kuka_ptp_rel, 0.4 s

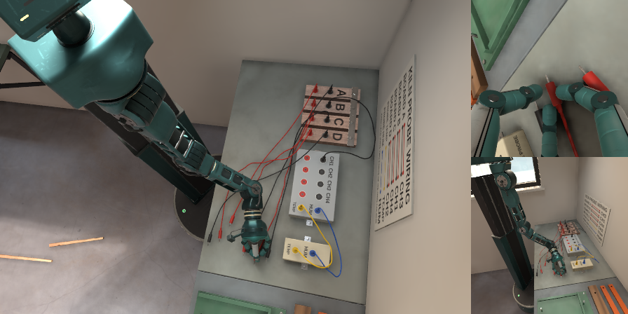R joints -22 -1 55 -101 -66 -53, 440 -62 19, 51 -47 -72, -53 49 -69, 20, tips 0 -19 152, 16 9 152, -16 9 152. Torso joints 825. Base. Camera 550 -42 1247, -33 15 -93, 70 70 -14

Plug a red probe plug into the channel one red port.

PTP_REL {A1 0.01, A2 -0.10, A3 0.14, A4 -0.01, A5 0.01, A6 0.00}
GRIP(0.0)
SET_thumb({thumb_x 0.0, thumb_y 5.5, thumb_z 0.0})
SET_index({index_x -8.3, index_y -4.2, index_z -4.2})
SET_middle({middle_x 8.8, middle_y -4.4, middle_z -4.7})
